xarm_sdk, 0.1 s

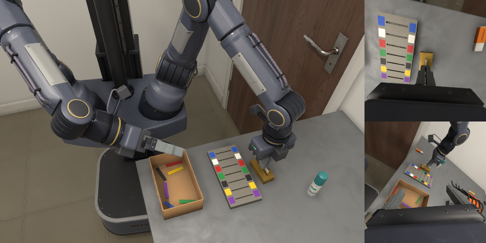R 416 137 193, 0 81 -58, 70 41 58, 110. L 409 415 49, 1 0 -100, -25 97 -1, 2. Camera 826 126 751, -65 8 -75, 13 99 -1
right.set_servo_cartesian([415.9, 137.1, 192.8, 135.0, -35.0, 150.0])
right.set_gripper_position(850)
left.set_servo_cartesian([409.0, 415.4, 48.8, -179.6, 0.3, -165.3])
left.set_gripper_position(13)

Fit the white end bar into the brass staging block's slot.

right.set_servo_cartesian([415.7, 137.2, 192.9, 135.0, -35.0, 150.0])
left.set_servo_cartesian([408.8, 415.1, 42.0, -179.7, 0.0, -165.2])
left.set_gripper_position(0)
